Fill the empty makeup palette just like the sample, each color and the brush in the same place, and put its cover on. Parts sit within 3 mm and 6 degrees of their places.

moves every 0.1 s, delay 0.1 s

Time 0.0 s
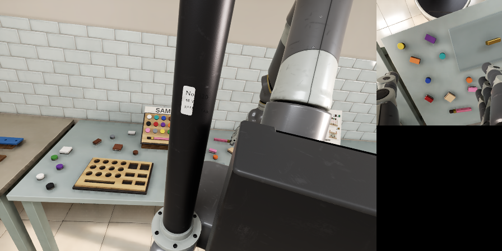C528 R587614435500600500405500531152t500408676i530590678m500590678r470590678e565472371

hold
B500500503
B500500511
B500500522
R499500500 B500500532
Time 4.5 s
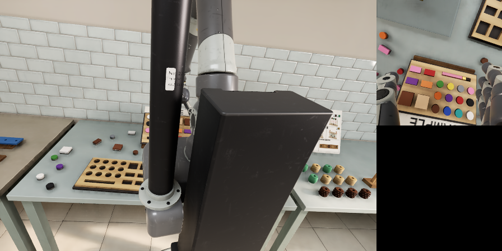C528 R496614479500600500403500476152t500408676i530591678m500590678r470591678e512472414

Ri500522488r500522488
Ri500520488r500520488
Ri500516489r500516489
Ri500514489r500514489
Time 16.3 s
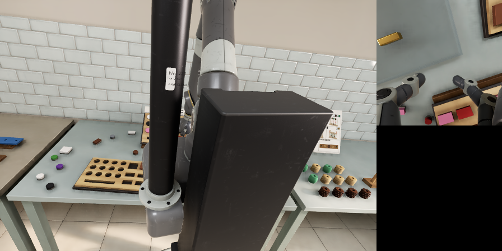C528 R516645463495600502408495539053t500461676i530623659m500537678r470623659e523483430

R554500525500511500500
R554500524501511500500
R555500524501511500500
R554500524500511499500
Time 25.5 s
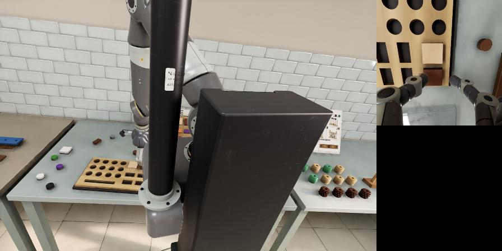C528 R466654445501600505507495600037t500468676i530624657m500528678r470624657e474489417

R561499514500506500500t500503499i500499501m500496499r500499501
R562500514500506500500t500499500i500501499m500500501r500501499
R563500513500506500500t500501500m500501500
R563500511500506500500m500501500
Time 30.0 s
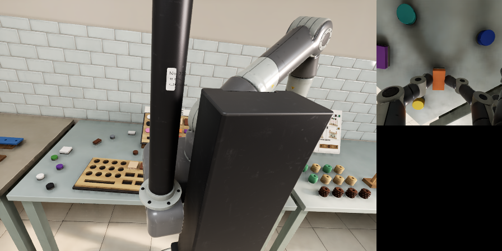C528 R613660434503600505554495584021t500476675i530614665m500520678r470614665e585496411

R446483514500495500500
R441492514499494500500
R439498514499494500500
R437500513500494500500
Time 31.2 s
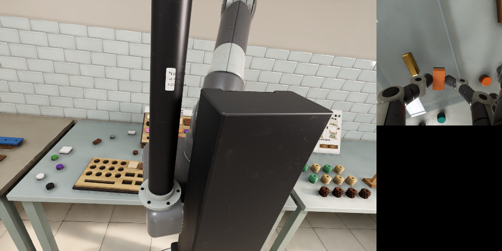C528 R534654446502600505530495595021t500476675i530612667m500520678r470612667e529486433

R437500493500493500500
R438499490500494501500
R440499487500494501500
R441500486500494500500
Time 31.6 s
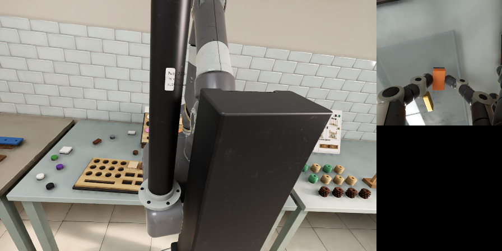C528 R506654443501600505521495598021t500476675i530612667m500520678r470612667e505486431

R443500485500494500500
R446500484500494501500
R448500483500494501500
R450500482500495500500
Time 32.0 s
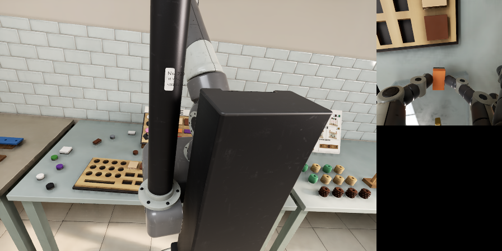C528 R481654436500600505512495599021t500476675i530612667m500520678r470612667e483487421

R449500482500495500500
R449501481500495500500
R451501481500495500500
R460503483500496500500
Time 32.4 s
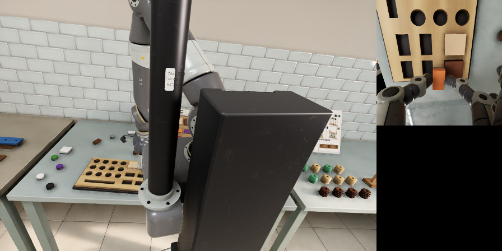C528 R459654428500600505505495600021t500476675i530612667m500520678r470612667e465489405

R471504488500497501500
R485505495500498501500
R495505499
hold
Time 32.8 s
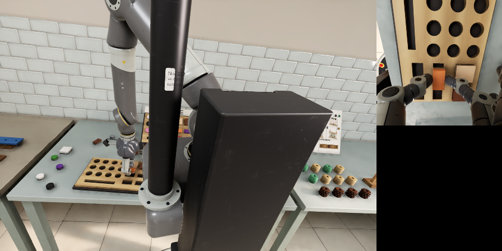C528 R448656424500600505501495600021t500476675i530612667m500520678r470612667e459491400

hold
hold
R501503500
R501506500
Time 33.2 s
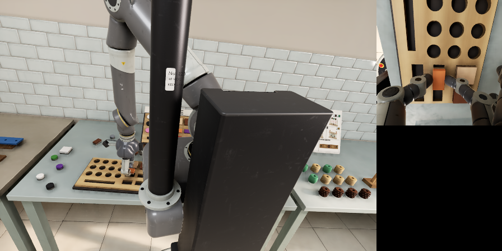C528 R448657424500600505501495600021t500476675i530612667m500520678r470612667e459492401

R500507501
R500506501
R500504500
R500502500
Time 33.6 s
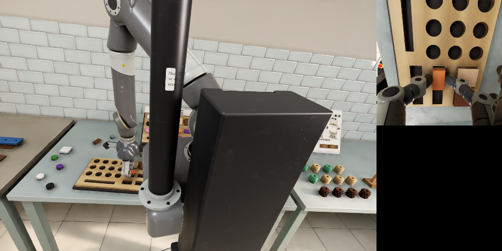C528 R448660424500600505501495600021t500476675i530612667m500520678r470612667e458494403

hold
hold
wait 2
R501501500500499500500i500499501m500497500r500499501
Rt500501500i500499500m500499500r500499500
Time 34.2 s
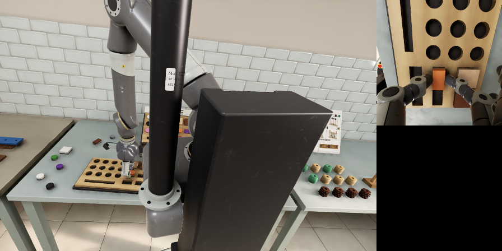C528 R448660424500600505501495600021t500476675i530611667m500520678r470611667e458494404

R500500500t500499500i500500499m500501500r500500499
Rt500497500i500501499m500502499r500501499
Rt500496500m500503499
Rt500496500
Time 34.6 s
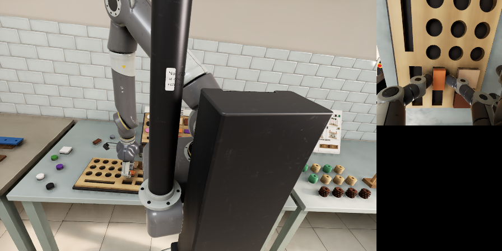C528 R448660424500600505500495600024t500475675i530611666m500522678r470611666e458494404

Rm500502500
Rt500497500
hold
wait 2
R502491500t500498500m500501500
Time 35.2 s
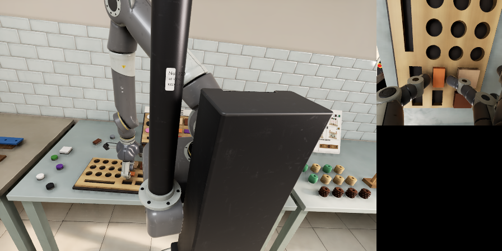C528 R448660424500600505500495600029t500471675i530612666m500524677r470612666e458494404

R506482503500501500500
R522478513500503500500t500500501i500506496m500503501r500506496
R540481523500506500500i500508495r500508495
R550488528500507500500i500509494r500509494
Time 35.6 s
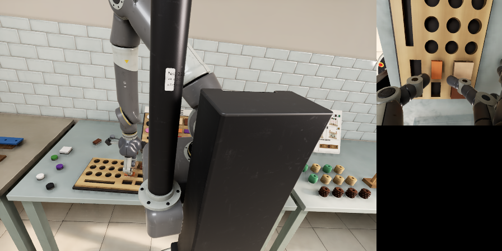C528 R454653427500600506503494600032t500470675i530615664m500526678r470615664e467487405

R554494529500507499500i500507495r500507495
R554498526499508499500
R553499525500508500500i500502498r500502498
R555500523500508500500i500503497r500503497
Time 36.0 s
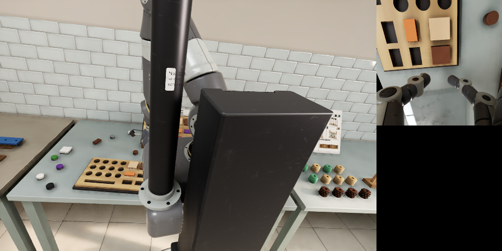C528 R478650439501600505515495599033t500471676i530622659m500527678r470622659e485484419

R557500521500508500500
R559500517500508500500
R561500513500509499500
R561500507500509499500
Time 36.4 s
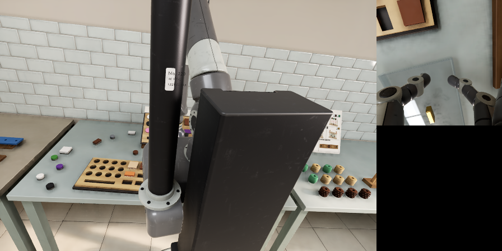C528 R503650448501600505527495596033t500471676i530622659m500527678r470622659e506484428

R560500502500509500500
R561500497500509500500
R562500492500509500500
R559500486500509499500
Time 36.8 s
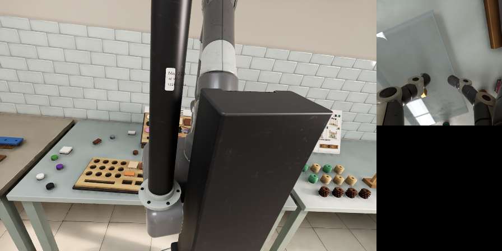C528 R530650448502600505540495592033t500471676i530622659m500527678r470622659e530483430

R557500480500509499500
R556500477500509500500
R555499474500508500500
R554500470500508499500
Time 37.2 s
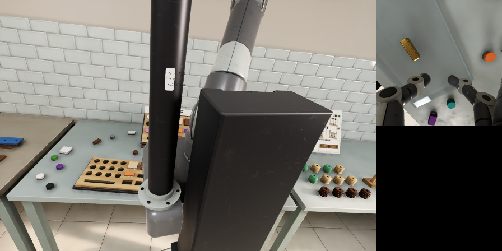C528 R556650439502600504552495586033t500471676i530622659m500527678r470622659e552483423

R553501467500508499500
R552502465500508500500
R551506465500508500500
R546511467500508500500
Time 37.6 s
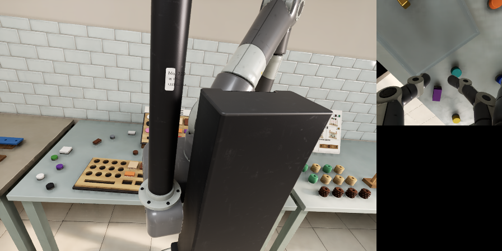C528 R579651424503600504561495579033t500471676i530622659m500527678r470622659e572484410

R532516476500505499500
R519518486500503499500
R508514495
R502508499
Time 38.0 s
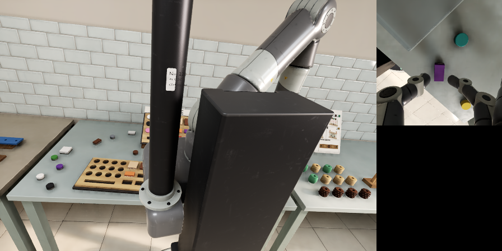C528 R591658415503600504567495574033t500471676i530622659m500527678r470622659e584491405

R500503500
R500501500
hold
hold
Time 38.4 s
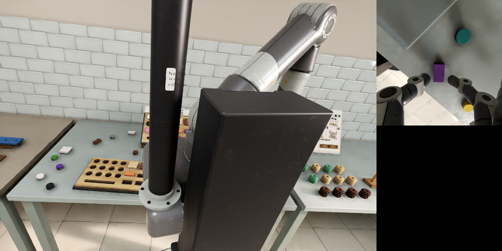C528 R591660414504600504567494574033t500471676i530622659m500527678r470622659e584492406

R498504502
R498508503
R499511502
R500511501t500504500i500503497m500495500r500503497
